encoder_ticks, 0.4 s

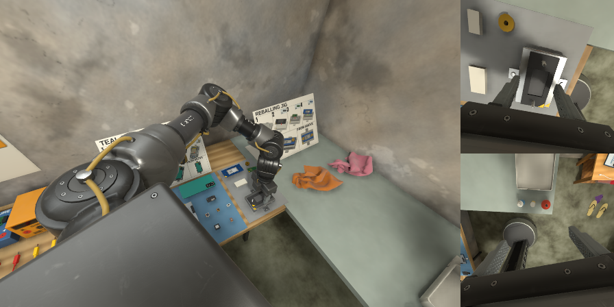R joints -23 145 26 110 -60 42 146, 461 -387 447, 0 0 -100, 0 -100 0, 110. L joints 84 33 -118 94 -60 -7 134, 504 274 42, 0 1 -100, -28 -96 -1, 62. Torso joints 815. Base. Head 46 44. Camera 108 59 713, 50 52 -70, 72 -70 0
1783,3696,2343,3295,1362,2523,3704,110,3003,2421,707,3116,1369,1964,3575,62,815,0,0,2048,2570,2549

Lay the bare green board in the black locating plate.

1781,3696,2342,3293,1362,2523,3703,110,3038,2457,701,2996,1367,2058,3400,62,815,0,0,2048,2570,2549
